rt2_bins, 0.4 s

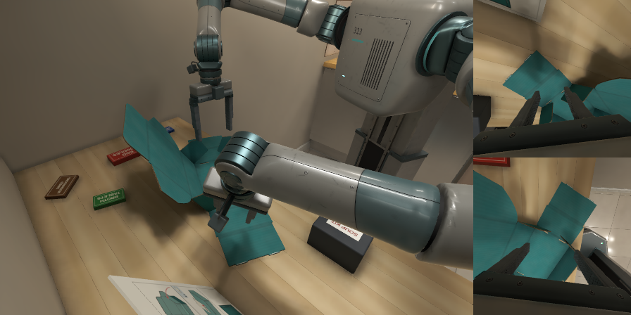R 554 -134 1010, -1 8 -100, -93 -36 -2, 116. L 592 188 961, -10 -41 -91, 82 -54 16, 63. Base. Camera 727 563 1405, -28 -77 -57, -94 33 2

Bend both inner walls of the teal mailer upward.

0 128 95 126 118 125 185 15 121 134 127 147 113 78 88 128 128 128
